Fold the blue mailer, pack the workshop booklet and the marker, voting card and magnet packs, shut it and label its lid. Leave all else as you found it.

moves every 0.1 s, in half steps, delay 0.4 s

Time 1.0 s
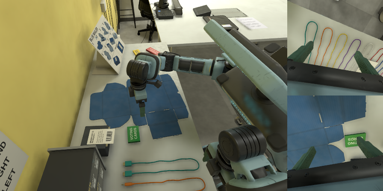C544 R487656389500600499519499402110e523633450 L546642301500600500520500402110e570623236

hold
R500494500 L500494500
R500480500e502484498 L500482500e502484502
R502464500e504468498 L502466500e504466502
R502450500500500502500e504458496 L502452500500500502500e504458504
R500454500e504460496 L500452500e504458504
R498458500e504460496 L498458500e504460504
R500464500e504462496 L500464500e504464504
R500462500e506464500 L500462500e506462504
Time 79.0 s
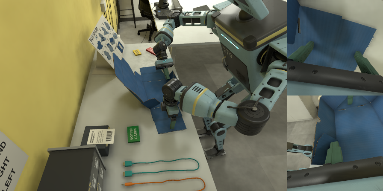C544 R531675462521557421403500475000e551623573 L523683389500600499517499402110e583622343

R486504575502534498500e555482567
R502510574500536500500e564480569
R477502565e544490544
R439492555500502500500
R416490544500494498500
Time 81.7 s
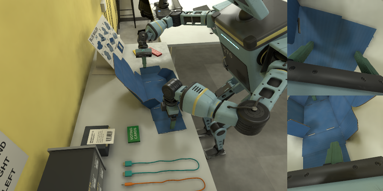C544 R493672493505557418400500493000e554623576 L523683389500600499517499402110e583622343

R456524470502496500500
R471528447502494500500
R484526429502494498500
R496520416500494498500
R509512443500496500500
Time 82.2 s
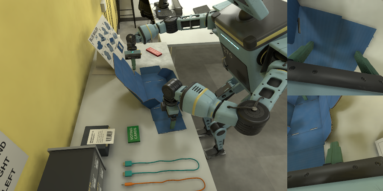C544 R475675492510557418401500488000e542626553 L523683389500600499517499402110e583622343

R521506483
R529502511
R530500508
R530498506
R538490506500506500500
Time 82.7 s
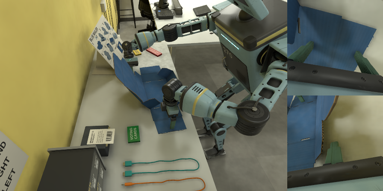C544 R473679475514557419402500482000e538629533 L523683389500600499517499402110e583622343

R546480506500512500500e529472591
R550476497500520498500e534468588
R549478484500530498500
R542484468500534498500
R534488456498532498500
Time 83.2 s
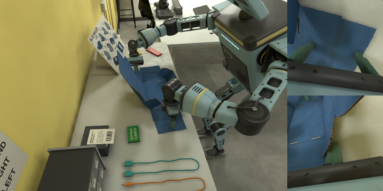C544 R483678478512558419401499485000e543628555 L523683389500600499517499402110e583622343

R523494447498532500500
R511500443500532500500
R499504446500524498500
R489508450498516498500
R480514457500510498500
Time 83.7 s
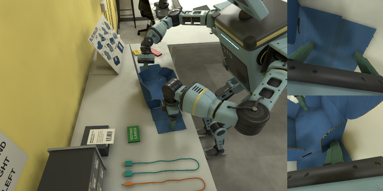C544 R496672473491558419401500511000e550619572 L523683389500600499517499401110e583622343

R472516461
R470518469
R473518479
R479514489
hold
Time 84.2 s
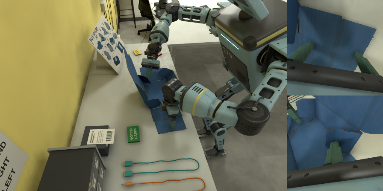C544 R496673460474557422405500531000e544607563 L523683389500600499517499401110e583622343

R509496512
R530484535
R527486551500492500500e529498559
R511494556500482500500e537548564
R497500558500474498500e537564554
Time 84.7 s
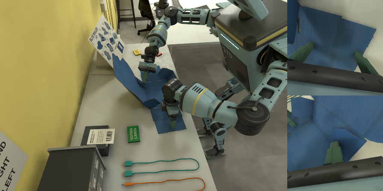C544 R492675455474558422405500531000e542612558 L523683389500600499517499401110e583622343

R477506559502464498500
R463514560500456500530
R488484541488460499500
R531442514474470497500
R552416503468478498500
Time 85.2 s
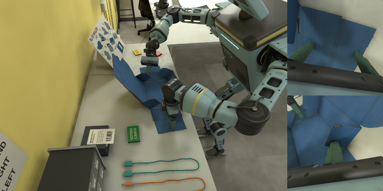C544 R497672468483557420402500521000e549615571 L523683389500600499517499401110e584622343

R558416499466480496540
R545442476476486497540
R529478442488494497540
R518502423494498498540
R514512419496500498537
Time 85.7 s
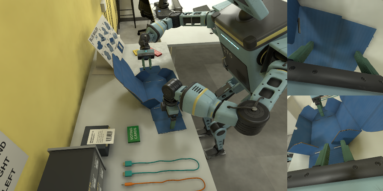C544 R500661478510544411401500489030e553624575 L523683389500600499517499401110e583622343

R504528430
R495548442498500498500
R490542464
R493518484
hold
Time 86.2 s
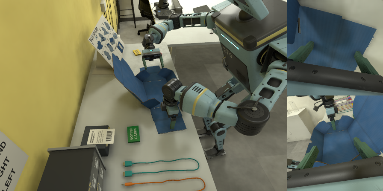C544 R510654464516532407401500483102e552627572 L523683389500600499517499401110e583622343

hold
R499514488
R503524478
R503528476e493508484
R497524480500500500500
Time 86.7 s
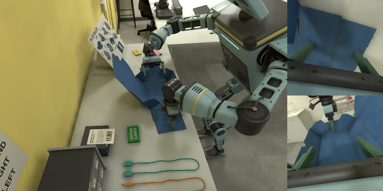C544 R510660456516531406401500483110e550632566 L523683389500600499517499401110e583622343

R497520486
R498522492500500498497 L498540500
R500522496 L498516500
R502522500500500496497 L498492494
R504524502 L499488474
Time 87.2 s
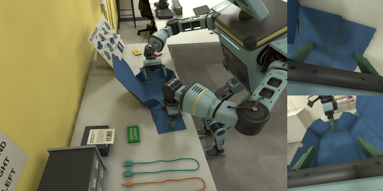C544 R511664452516531406401499483110e549633563 L523683389500600499517499401110e583622343

R506528502498500496497 L502494458504500502500
R506532498 L502512468
R504538496496500494497 L499522488
R504542498 L498526500
R504546500496500494497 L498526502
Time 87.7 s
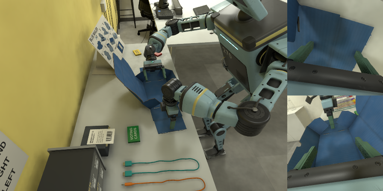C544 R511665451516533407401498483103e548633563 L523682387500600500517499401110e584621341

R504546500 L498528500498500498497
R502542500494498494497
hold
R502540500492498494497 L498526500500500496497
hold
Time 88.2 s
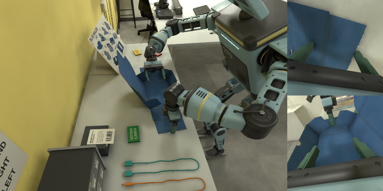C544 R512666450515534407401498483090e548633562 L524683383499600501517502401109e587622339

R502538500492500492497 L498526500498498498497
L498526500498500498497e498502502
R502536500490500495497 L498526500500500498497e498502502
R502536500490498495500
R502534500492498494497 L498528500498500498497
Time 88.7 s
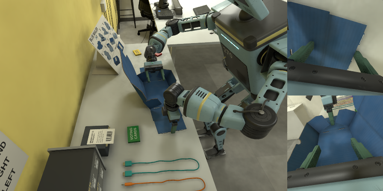C544 R512667450515535408402498483081e548633562 L524683383499600501517502401107e587622339

L498528500498500498497
R502534500492500492497
hold
R502532500492500492497
hold
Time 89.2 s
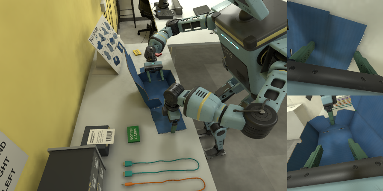C544 R512667450515535408402498483068e548633562 L524683383499600501517502401105e587621339

R502532498492498494497
hold
R502530498494500492497
hold
R502530498492500492497 L498526500500500496497
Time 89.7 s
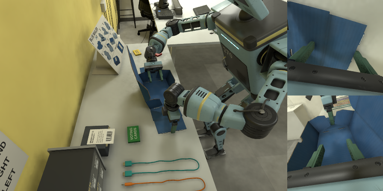C544 R512667450515535407401498483059e548634562 L524683383499600501517501401105e587621339

hold
R500528498494498494497 L498526500498500498497
L498526500498500498497
R500526498494498492497
L498526500498500498497
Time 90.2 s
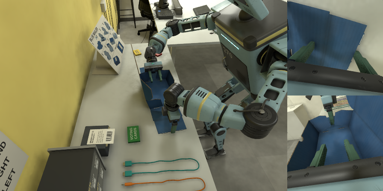C544 R512668450515534407401498483046e548634562 L524683383499600502517502401104e587621339

hold
hold
L498526500498500498497
hold
R500526500496500494503
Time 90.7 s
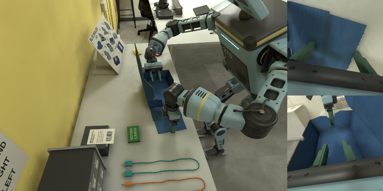C544 R512668450515533407402498483037e549635562 L524683383499600501517502401104e587621339

R500526500496500494503
R498524500496498494497
hold
R500524498
hold
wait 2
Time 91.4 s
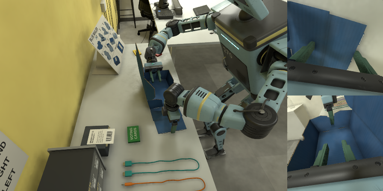C544 R512669450515534407402498483034e548635562 L524683383499600501517502401104e587621339

hold
hold
hold
hold
hold
hold
hold
L498526502500500498497
hold
L498526502498500498497
L498526502498500498497
hold
hold
hold
L498528502
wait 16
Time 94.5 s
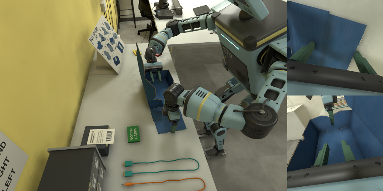C544 R512669450516534407402498483034e548635562 L524683383499600501517501402103e587621339

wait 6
L496522506486500495500
L496518508472502493500
R498522500494500494500 L497514512464502492497
L495510512460502492497
L495510514460502492497
L495510516460502492497
L495510520462502492497
L495510522462502492497e453486564
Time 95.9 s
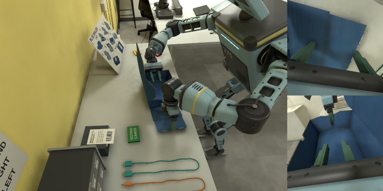C544 R512668450515533407402498483034e549635562 L524681383502599484517484403102e582619343

L495512524462502492497e453478570
L495514524466502492497e458482572
L495520520480502495497e476494545
L497526516494502498497
L497528512502502498497
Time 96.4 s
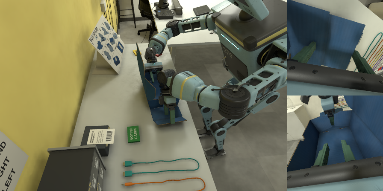C544 R512668450515533407402498483034e549635562 L523676385508587451516450415097e571615356

L497528510504502498497
L497530510504502500497
L497530510506502500497
L497530510506502500497
L497530510506502498497
